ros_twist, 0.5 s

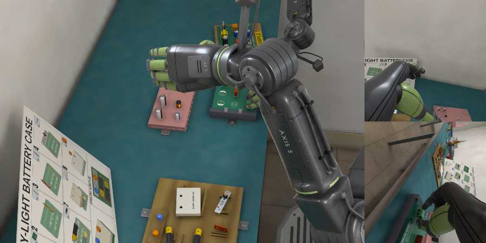R 372 -59 44, 65 2 -76, -1 100 2, 11, tips 15 29 125, 15 65 126, 7 45 63, -10 43 56, -22 42 51. L 467 282 462, 22 -81 -55, -96 -27 1, 96, tips 15 12 123, 21 -106 124, 4 -106 125, -13 -107 122, -28 -104 102. Base. Camera 310 992 1022, 17 -69 -71, -98 -19 -5

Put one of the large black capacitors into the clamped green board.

right_twist: {linear: {x: 0.045, y: 0.001, z: 0.043}, angular: {x: 0.00, y: 0.01, z: 0.15}}
right_gripper: {position: 0.026}
right_thumb: {thumb_x: 0.000, thumb_y: -0.008, thumb_z: 0.000}
right_index: {index_x: 0.001, index_y: 0.007, index_z: 0.000}
right_middle: {middle_x: -0.002, middle_y: -0.004, middle_z: 0.016}
right_ring: {ring_x: 0.000, ring_y: -0.003, ring_z: 0.014}
right_little: {little_x: 0.003, little_y: -0.003, little_z: 0.013}
left_twist: {linear: {x: 0.000, y: 0.000, z: 0.000}, angular: {x: 0.00, y: 0.00, z: 0.00}}
left_gripper: {position: 0.096}
left_thumb: {thumb_x: 0.000, thumb_y: 0.000, thumb_z: 0.000}
left_index: {index_x: 0.000, index_y: 0.000, index_z: 0.000}
left_middle: {middle_x: 0.000, middle_y: 0.000, middle_z: 0.000}
left_ring: {ring_x: 0.000, ring_y: 0.000, ring_z: 0.000}
left_little: {little_x: 0.000, little_y: 0.000, little_z: 0.000}
cmd_vel: {linear: {x: 0.000, y: 0.000}, angular: {z: 0.000}}
